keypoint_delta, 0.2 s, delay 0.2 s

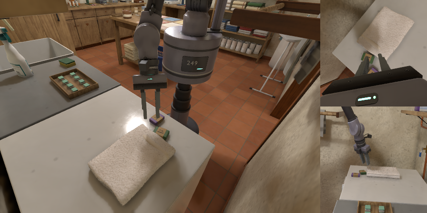R -19 371 392, 7 90 -43, -99 1 -13, 33. Camera 469, 2 65 76, 100 -3 0

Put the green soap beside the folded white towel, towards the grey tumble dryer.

R505502500507502500478501504
